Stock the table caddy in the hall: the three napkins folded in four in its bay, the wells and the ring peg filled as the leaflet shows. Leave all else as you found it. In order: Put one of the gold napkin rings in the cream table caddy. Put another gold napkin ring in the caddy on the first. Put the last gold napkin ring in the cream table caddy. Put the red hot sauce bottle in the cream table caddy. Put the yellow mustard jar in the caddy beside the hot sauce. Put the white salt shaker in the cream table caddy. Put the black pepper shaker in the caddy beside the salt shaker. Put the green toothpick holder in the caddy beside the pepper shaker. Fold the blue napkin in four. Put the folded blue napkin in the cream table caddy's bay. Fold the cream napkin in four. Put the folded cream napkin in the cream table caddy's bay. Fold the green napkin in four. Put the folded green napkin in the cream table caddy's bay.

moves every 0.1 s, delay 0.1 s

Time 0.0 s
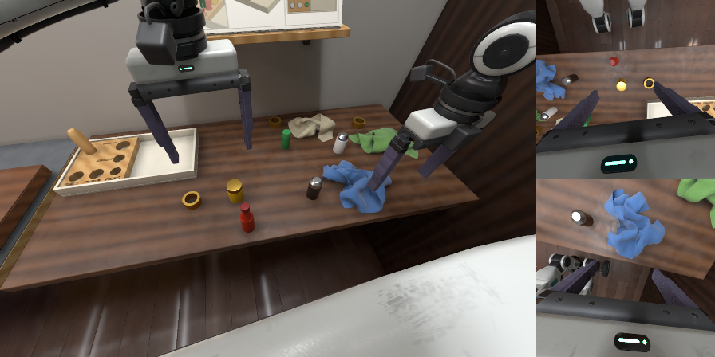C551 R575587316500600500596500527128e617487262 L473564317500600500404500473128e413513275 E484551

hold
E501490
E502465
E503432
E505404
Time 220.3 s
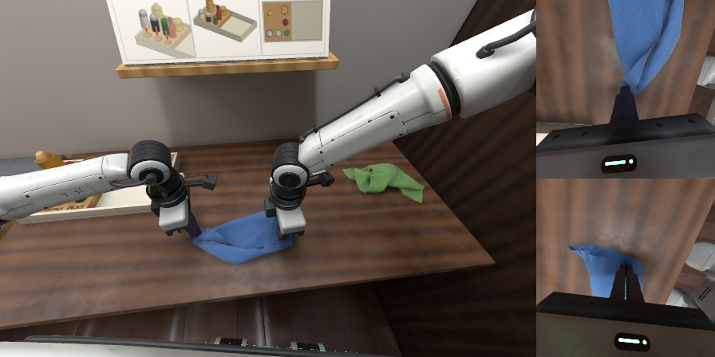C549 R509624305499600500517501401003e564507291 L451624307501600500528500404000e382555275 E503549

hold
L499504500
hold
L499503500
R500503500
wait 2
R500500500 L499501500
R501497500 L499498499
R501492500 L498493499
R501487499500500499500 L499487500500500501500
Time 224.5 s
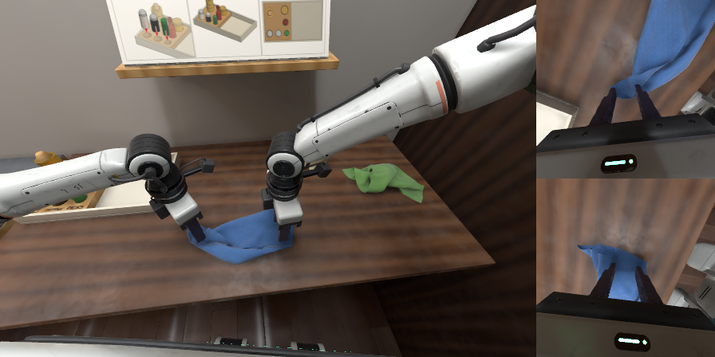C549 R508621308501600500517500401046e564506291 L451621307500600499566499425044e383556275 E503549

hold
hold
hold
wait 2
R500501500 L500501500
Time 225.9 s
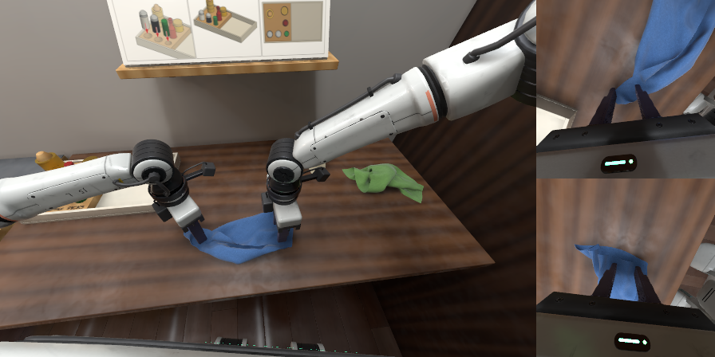C549 R508624308500600501517500401041e563509292 L451624307501600499566499425039e383557275 E503549

R500504500 L499504500
hold
R501503500500500500495 L499504500500500501495
hold
R501504500499500500496 L498504500500499501496
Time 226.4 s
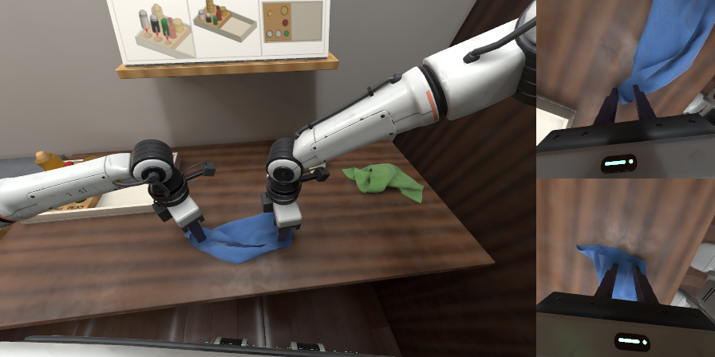C549 R508624308500600501517501401036e564508292 L452624307501600499566499425035e383557275 E503549

hold
R500504500500500499494 L499504501501500501495
hold
R501503500500500500496 L498504500500500501495
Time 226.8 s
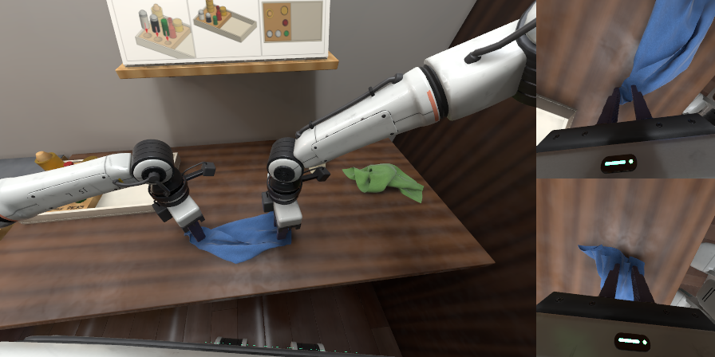C549 R508624308500600500517500401027e563509292 L451624307501600499566499425027e383557275 E503549

R501504500499500500500
R501504500499500500497
L498503500
R501504499500500499497 L499503500500500501495
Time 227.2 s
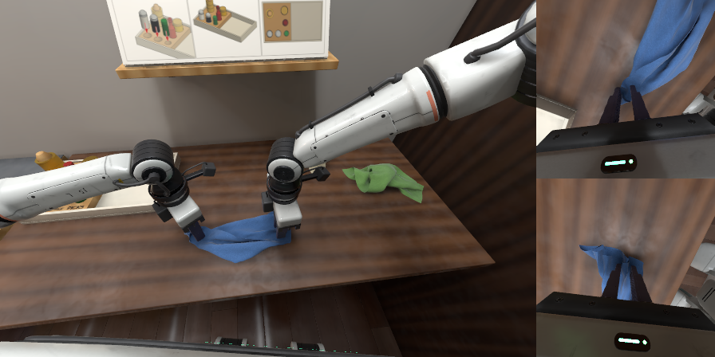C549 R508624308500600500517500401021e564509292 L451624307501600499566499425022e383557275 E503549

L499504501
R501504500500500499495 L499504501500500500495
hold
R501504500499500500495 L498503500500500501496
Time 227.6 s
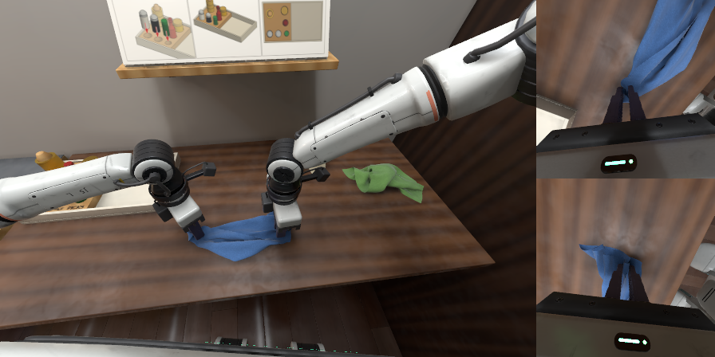C549 R508624308500600501517501401014e563508292 L452624307501600499566499425013e383557275 E503549

L498504500
R501504500500500500495 L499504500500500501497
hold
R501504500500500499495 L498505500
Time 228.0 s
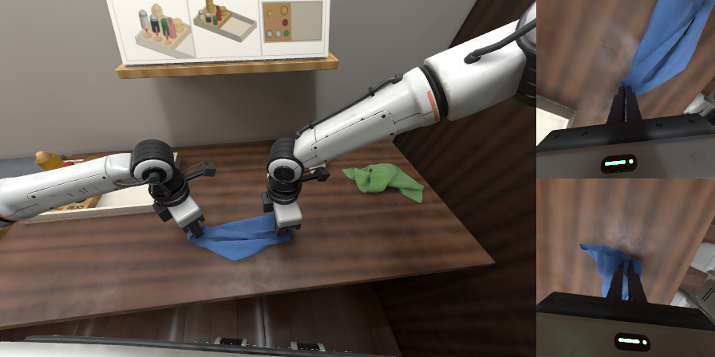C549 R508624308500600501517501401010e564509292 L452624307501600500566499425004e383557275 E503549

R501504500500500499495
R501504500499500499495
L498504500
hold
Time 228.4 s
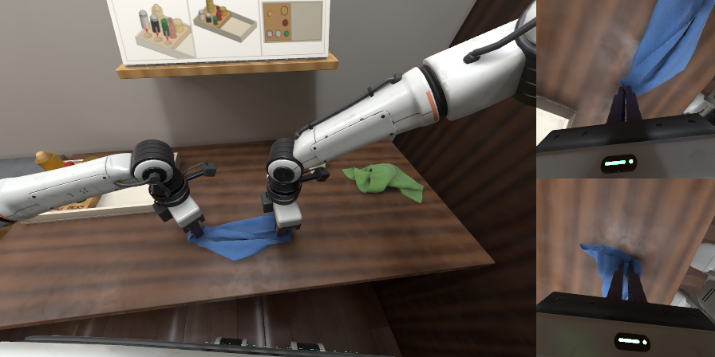C549 R508624308500600500517500401010e564509292 L452624307501600500566499425005e383557275 E503549

R501504500500500500500 L498505500
hold
hold
hold
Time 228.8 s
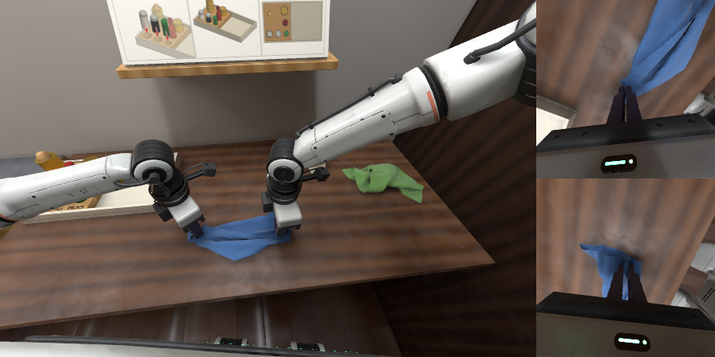C549 R508624308500600500517500401010e564509292 L452624307501600500566499425004e383557275 E503549

L498504500
hold
R501503500 L498505500
hold
R501504500
hold
L498504500
hold
L498505500
hold
hold
hold
hold
R501505500
R501504500 L498504500
hold
L498505500
hold
hold
hold
hold
hold
L498504500
hold
L498505500
hold
hold
hold
hold
hold
L498504500
hold
L498505500
hold
hold
hold
R501505500
hold
R501504500 L498504500
hold
L498505500
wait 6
R501502500 L498502500
R502499500 L498500500
R502494499 L498495500500499500495
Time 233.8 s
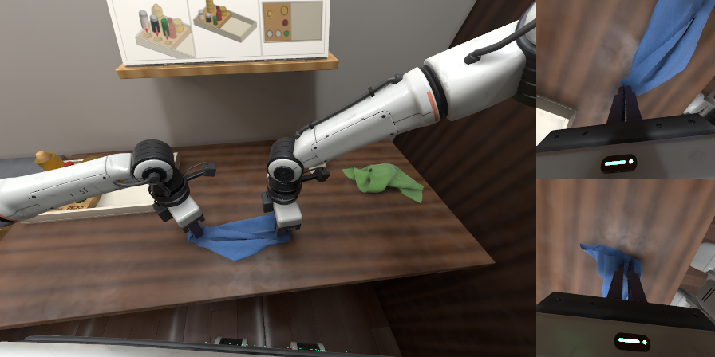C549 R508624308500600500517500401010e564509292 L452623307501600500566499425004e383557275 E503549

R502489499 L498489499
R502486499 L498486499
R502485500 L499486500500500501500
R502485500 L499485499
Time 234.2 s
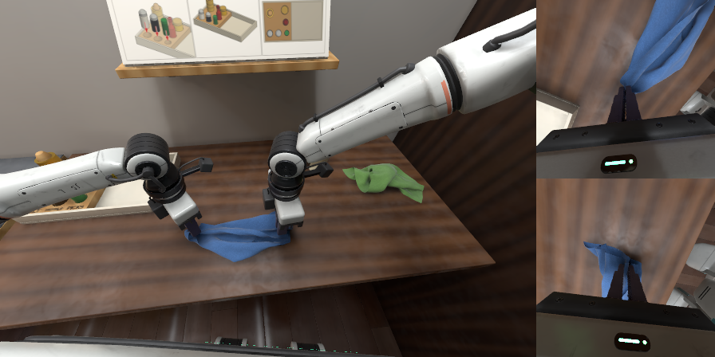C549 R509619307500600500517500402010e566506291 L451619307501600500567499425002e382555275 E503549

R502485499 L498485499
R502485499 L498485499
R503485499 L498485500
R503486500 L498486500
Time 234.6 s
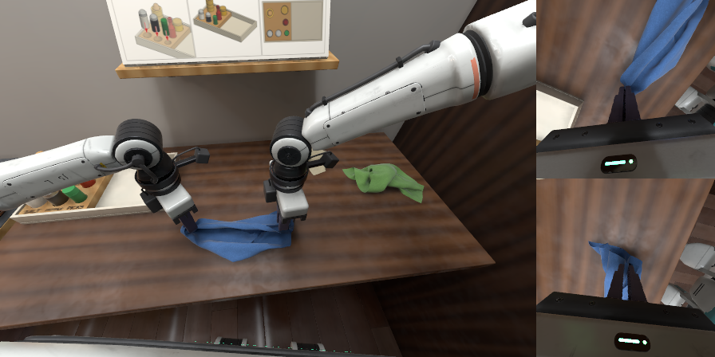C549 R509612307500600500517500401010e569502289 L451613306500600500567500425002e382553276 E503549

R503488500 L498488500
R503491499 L498492499
R502494500 L498495500
hold
